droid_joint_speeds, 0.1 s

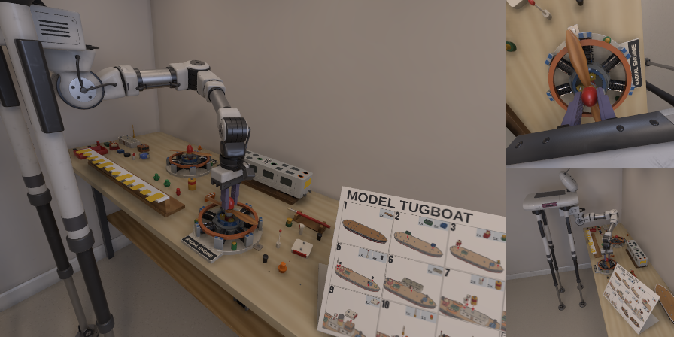R joints 9 98 105 114 89 73 153, 434 -402 101, -1 0 -100, -100 8 1, 26. Torso joints 666. Base. Camera -41 -804 501, 75 52 -41, 60 -80 8

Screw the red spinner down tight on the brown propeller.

[0.01, 0.01, -0.01, 0.00, -0.01, 0.01, 0.19, 0.67, 0.000, 0.000, 0.000, 0.00]
